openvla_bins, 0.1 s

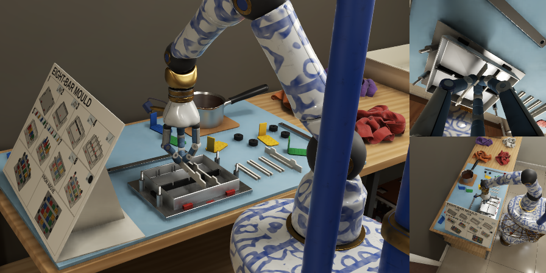R -57 50 1388, -1 92 39, 82 -21 53, 0, tips 0 -10 146, 4 4 146, -6 4 146. Base. Camera 701, 4 -91 -41

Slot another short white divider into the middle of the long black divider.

128 128 128 122 127 124 65 128 128 128 128 128 128 128 128 128 128 128 128
